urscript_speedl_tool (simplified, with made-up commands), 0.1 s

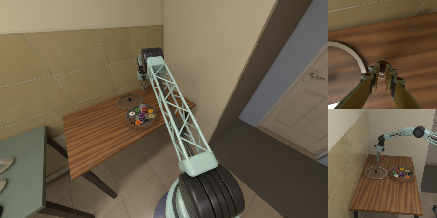R -236 683 1155, -7 98 19, 95 0 32, 15. Base. Camera 769, 0 65 76, 100 0 0

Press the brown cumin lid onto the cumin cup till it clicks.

speedl(in_tool([-0.168, -0.090, -0.103, 0.03, -0.02, -0.11]), a=5)
rq_move(255)
set_base([0.000, 0.000, 0.00])
